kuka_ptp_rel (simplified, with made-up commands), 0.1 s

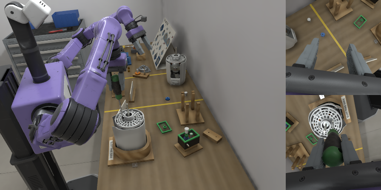R joints 144 50 81 115 87 133 129, 333 -162 342, -1 1 -100, -94 33 1, 33. L joints 114 58 94 97 85 93 -39, 547 193 315, 34 -47 -82, -81 -58 -1, 58. Torso joints 641. Base. Camera 268 -883 763, 18 82 -55, 96 -27 -9

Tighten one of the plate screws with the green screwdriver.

R: PTP_REL {A1 0.45, A2 -0.14, A3 -0.23, A4 0.17, A5 0.02, A6 -0.12, A7 -12.73}
R: GRIP(0.3)
